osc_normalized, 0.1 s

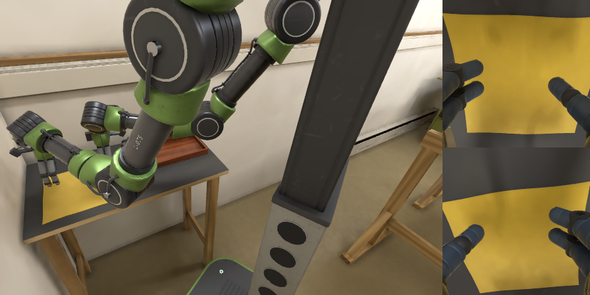R 592 75 926, 1 0 -100, -85 52 -1, 64, tips 0 -41 145, 12 40 147, -12 40 147. L 666 232 928, 3 3 -100, 84 -54 0, 64, tips 0 41 145, 12 -40 147, -12 -40 146. Base. Camera -133 499 1526, 40 -72 -57, -85 -52 7

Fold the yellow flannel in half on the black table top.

[0.000, 0.000, 0.000, 0.000, 0.000, 0.000, -0.04, 0.000, 0.000, 0.000, 0.000, 0.000, 0.000, 0.000, 0.000, 0.000, 0.009, 0.000, 0.001, -0.014, 0.002, 0.004, -0.02, 0.000, 0.000, 0.000, 0.000, 0.000, 0.000, 0.000, 0.000, 0.000, 0.000, 0.000, 0.000]
